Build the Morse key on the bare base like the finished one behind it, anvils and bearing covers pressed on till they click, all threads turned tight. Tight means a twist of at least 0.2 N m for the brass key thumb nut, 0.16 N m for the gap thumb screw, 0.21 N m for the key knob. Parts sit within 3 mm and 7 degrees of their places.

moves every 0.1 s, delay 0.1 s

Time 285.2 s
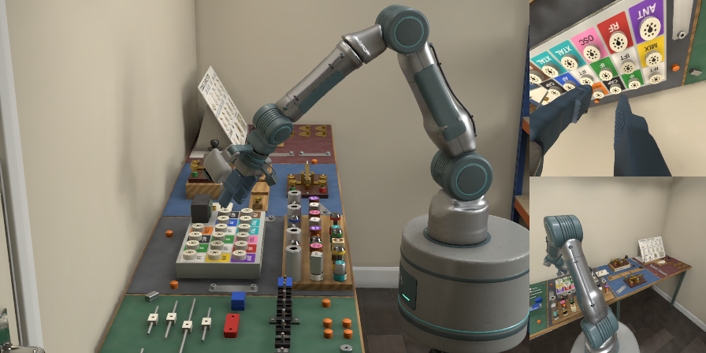C520 R470692710452585521438484423039e579583712

R462498450
R462499450
R462498451
R462498451
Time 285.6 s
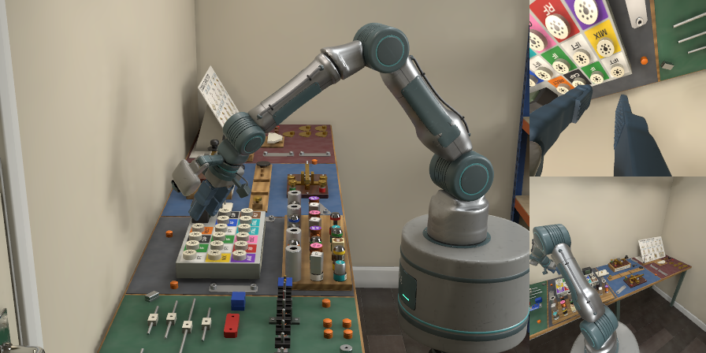C520 R452692687453585521438485423039e562596699

R462502451
R464510453
R470526462
R478541472
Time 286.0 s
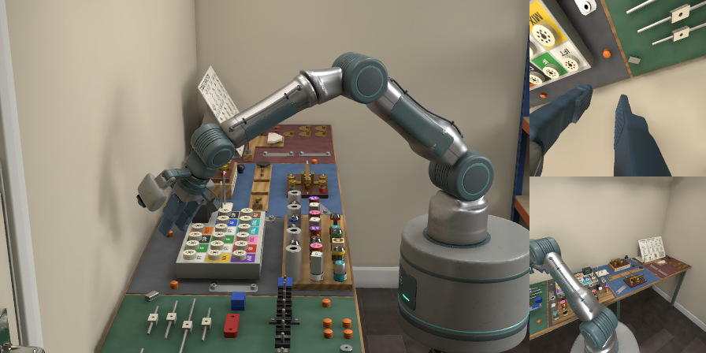C520 R437694669453586521438485423039e552609690

R488547485
R495544495
R500532501
R501520502
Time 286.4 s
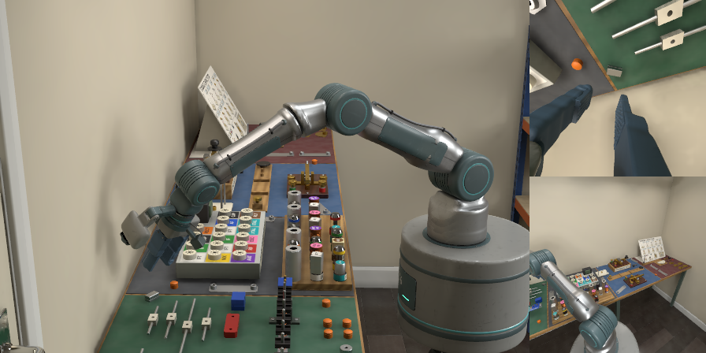C520 R431715661452585521438484423039e543625684

R501509501
hold
hold
hold
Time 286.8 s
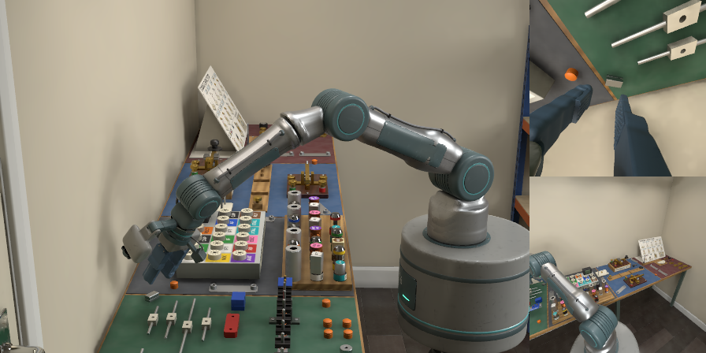C520 R431719661452585521438484423039e543626683

hold
R501498502
hold
hold
R501498501
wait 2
R497504499500500501497
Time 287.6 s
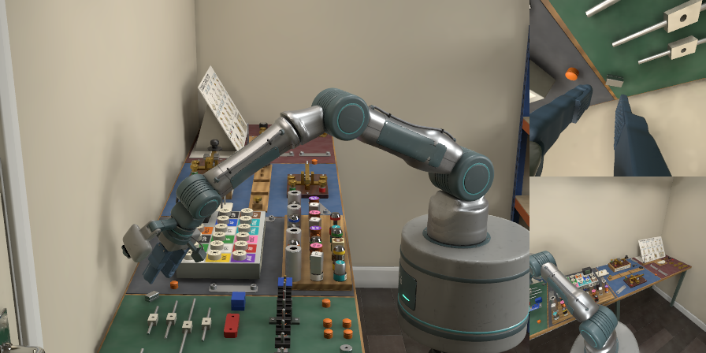C520 R431719661452585521438484423039e543625684

R493510498
R493517498
R495518499499501500500
R499516500
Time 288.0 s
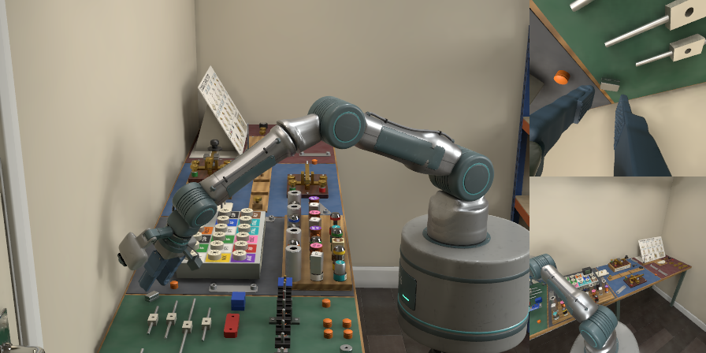C520 R428725660452585521438483423036e540632682

R500512501500500500497
R501507502
R501503502
hold
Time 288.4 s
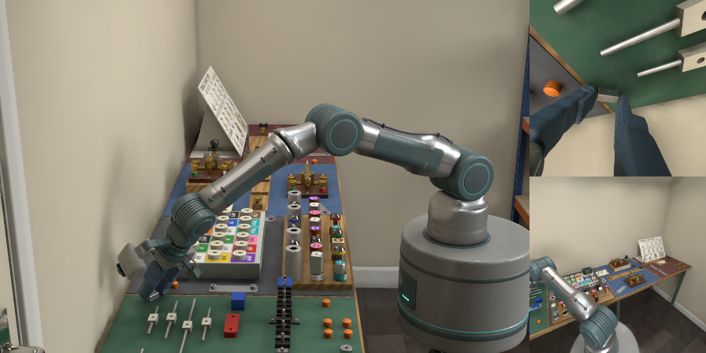C520 R428729660452585521438484423033e539634682

hold
R501498502
R501498502500500501467
hold
hold
